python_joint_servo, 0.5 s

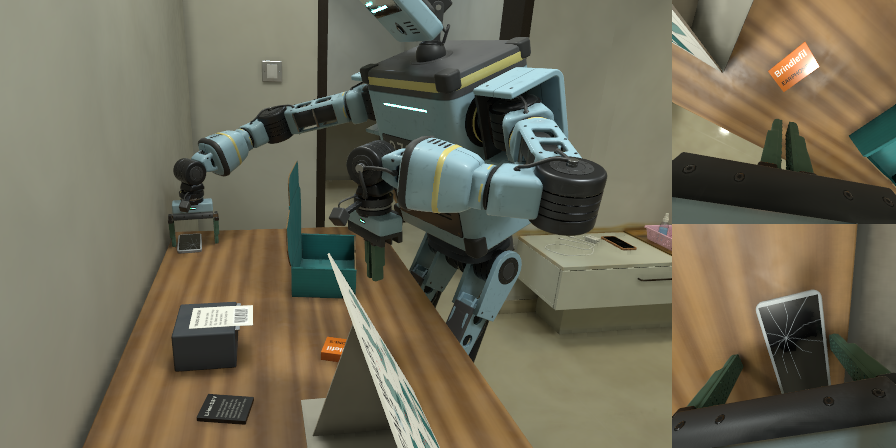R joints 89 47 -91 62 85 -70 -60, 558 -425 794, -1 -1 -100, 97 -23 -1, 110. L joints 88 59 -75 122 82 -96 62, 389 273 944, -7 2 -100, 0 -100 -2, 7. Torso joints 463. Base. Camera 872 984 1333, -46 -82 -33, -88 48 2
right.servo_j([1.548, 0.819, -1.590, 1.079, 1.479, -1.216, -1.054])
right.gripper.move(0.110)
left.servo_j([1.544, 1.034, -1.303, 2.132, 1.439, -1.678, 1.075])
left.gripper.move(0.007)
torso.move(0.463)
base.move(0.000, 0.000, 0.000)

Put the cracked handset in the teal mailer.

right.servo_j([1.541, 0.818, -1.588, 1.077, 1.477, -1.207, -1.047])
right.gripper.move(0.105)
left.gripper.move(0.008)
